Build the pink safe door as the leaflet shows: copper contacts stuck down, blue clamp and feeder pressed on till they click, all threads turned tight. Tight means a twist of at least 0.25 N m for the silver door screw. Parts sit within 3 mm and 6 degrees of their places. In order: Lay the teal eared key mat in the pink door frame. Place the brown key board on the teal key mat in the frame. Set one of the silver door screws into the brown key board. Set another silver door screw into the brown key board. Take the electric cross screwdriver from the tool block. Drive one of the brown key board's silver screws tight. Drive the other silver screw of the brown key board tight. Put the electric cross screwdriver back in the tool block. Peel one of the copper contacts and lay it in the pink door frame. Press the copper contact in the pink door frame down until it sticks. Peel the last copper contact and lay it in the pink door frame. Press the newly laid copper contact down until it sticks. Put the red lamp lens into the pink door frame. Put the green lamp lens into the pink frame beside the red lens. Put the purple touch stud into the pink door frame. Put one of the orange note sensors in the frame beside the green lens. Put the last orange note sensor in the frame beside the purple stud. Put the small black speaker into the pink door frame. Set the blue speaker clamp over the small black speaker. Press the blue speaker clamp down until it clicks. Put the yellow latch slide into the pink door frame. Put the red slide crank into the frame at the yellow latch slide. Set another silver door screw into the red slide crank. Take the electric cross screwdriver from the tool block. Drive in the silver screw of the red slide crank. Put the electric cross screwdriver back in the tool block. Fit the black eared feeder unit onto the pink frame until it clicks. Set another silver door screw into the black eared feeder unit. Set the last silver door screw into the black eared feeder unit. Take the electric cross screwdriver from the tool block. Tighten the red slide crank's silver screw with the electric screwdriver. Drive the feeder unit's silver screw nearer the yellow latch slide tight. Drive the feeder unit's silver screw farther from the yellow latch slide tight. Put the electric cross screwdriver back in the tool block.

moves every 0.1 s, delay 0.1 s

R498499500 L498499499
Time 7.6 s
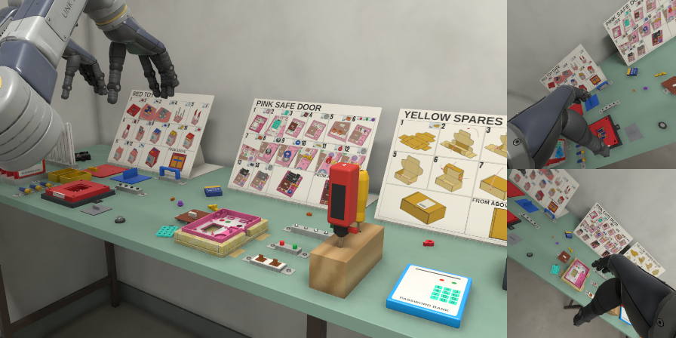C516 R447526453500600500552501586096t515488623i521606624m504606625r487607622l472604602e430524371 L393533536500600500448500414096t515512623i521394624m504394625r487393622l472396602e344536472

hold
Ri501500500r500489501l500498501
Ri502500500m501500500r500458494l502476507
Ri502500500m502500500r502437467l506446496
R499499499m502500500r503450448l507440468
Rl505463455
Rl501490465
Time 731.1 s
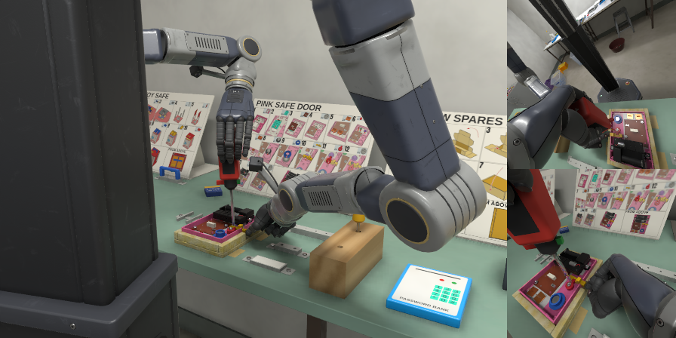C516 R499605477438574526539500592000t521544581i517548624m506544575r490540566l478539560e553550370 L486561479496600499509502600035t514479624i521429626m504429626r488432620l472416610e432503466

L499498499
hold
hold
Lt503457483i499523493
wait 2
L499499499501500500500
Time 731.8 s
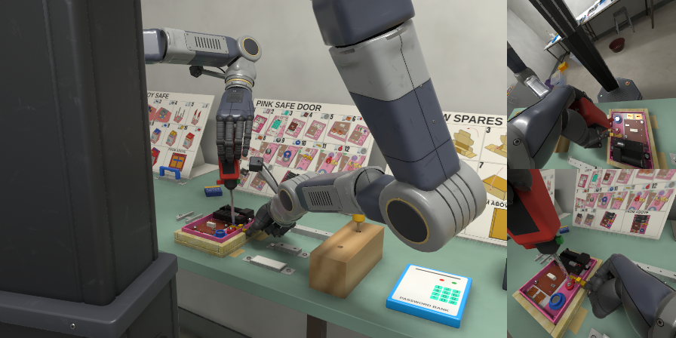C516 R499605477438574526539500592000t521544581i517548624m506544575r490540566l478539560e553550370 L486561480496600499509502600035t514479624i520429626m504429626r488432620l472416610e432503466

L500500499501500501500
L500500498501500503500
L500500497502500503500
L500500498502500502500
hold
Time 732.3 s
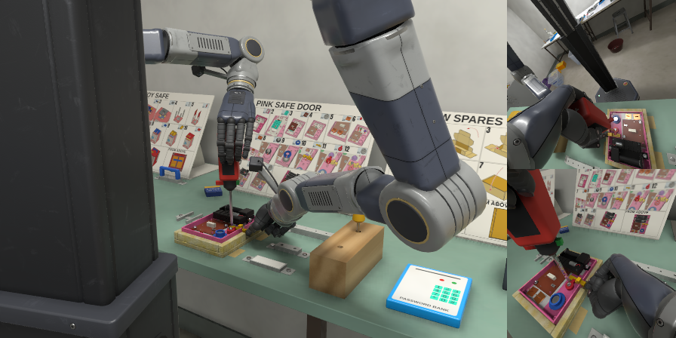C516 R499605477438574526539500592000t521544581i517548624m506544575r490540566l478539560e553550370 L486561479492600501509499600035t514479624i520429626m504429626r488432620l472416610e433503466

hold
hold
L499498498500499501500
L499499498
hold
L499500499
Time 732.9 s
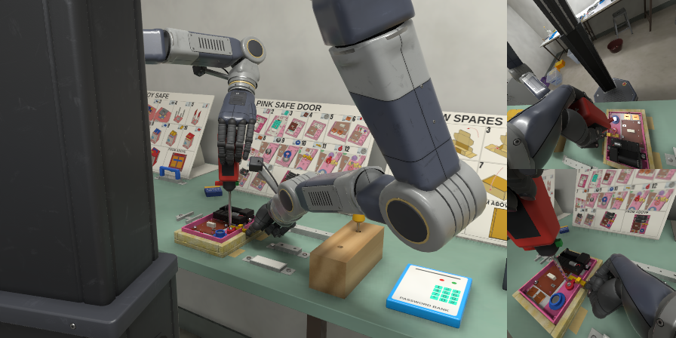C516 R499605477438574526539500592000t521544581i517548624m506544575r490540566l478539560e553550370 L486562479490600501508500600035t514479624i520429626m504429626r488432620l472416610e434503466

Lt504458483
L498499499
L498499498
hold
L500500497
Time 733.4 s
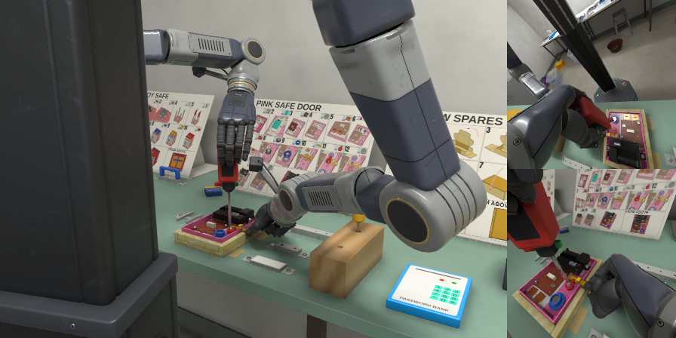C516 R499605477438574526539500592000t521544581i517548624m506544575r490540566l478539560e553550370 L486562479491600501508499600035t515479624i520429626m504429626r488433620l472416610e433504466

hold
L501500499
hold
L499501500
hold
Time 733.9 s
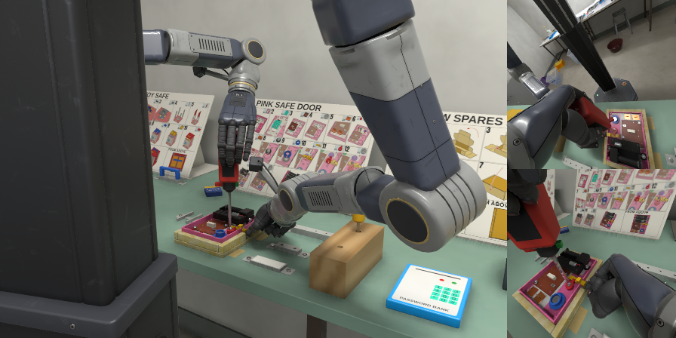C516 R499605477438574526539500592000t521544581i517548624m506544575r490540566l478539560e553550370 L487562479490600501509499600035t515479624i520429626m504429626r488433620l472416610e434504466

hold
L499502499
L499503499
L499504499
L499505499
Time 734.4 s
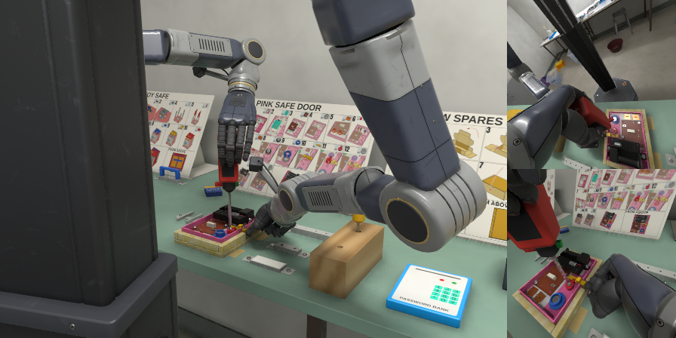C516 R499605477438574526539500592000t521544581i517548624m506544575r490540566l478539560e553550370 L486562479491600501508499600035t515479624i520428626m504429626r488433619l472416610e434504466

L499506499
L498507500
L498507500
hold
hold
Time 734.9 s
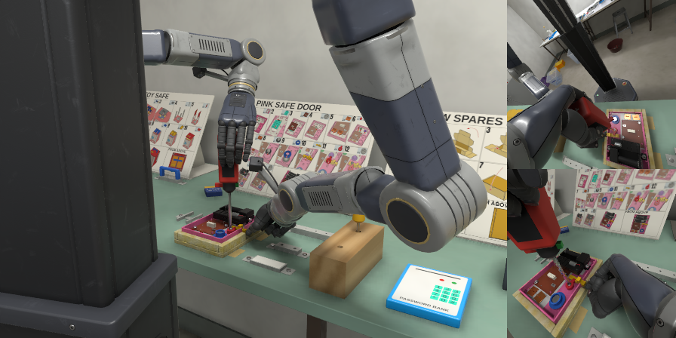C516 R499605477438574526539500592000t521544581i517548624m506544575r490540566l478539560e553550370 L486563479491600501509500600035t516479624i520428626m504429626r488433619l472416610e434504466

hold
hold
L499505499
Lt499458483
hold
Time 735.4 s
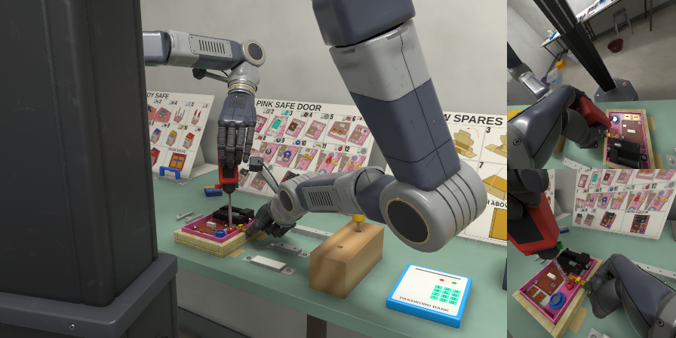C516 R499605477438574526539500592000t521544581i517548624m506544575r490540566l478539560e553550370 L486563479491600501508500600035t519479624i519428626m504430625r488435619l472416610e434504466

hold
Lt494458483i501525492r500506498
hold
Lt487460483i502528491r500505498
Lt484460483i503529491
